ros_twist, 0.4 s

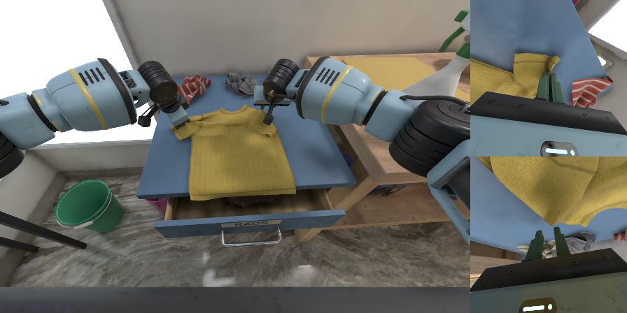R 757 -115 162, 59 -1 -81, 2 100 1, 22. L 684 185 150, 40 3 -92, 75 56 34, 3. Base. Head 0 52. Camera 208 0 568, 62 0 -79, 0 -100 0

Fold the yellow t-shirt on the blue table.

right_twist: {linear: {x: 0.000, y: -0.002, z: 0.078}, angular: {x: 0.00, y: 0.02, z: -0.02}}
right_gripper: {position: 0.026}
left_twist: {linear: {x: 0.000, y: 0.000, z: 0.000}, angular: {x: 0.00, y: 0.00, z: 0.00}}
left_gripper: {position: 0.000}
cmd_vel: {linear: {x: 0.000, y: 0.000}, angular: {z: 0.000}}
head: {pan: 0.00, tilt: 0.00}
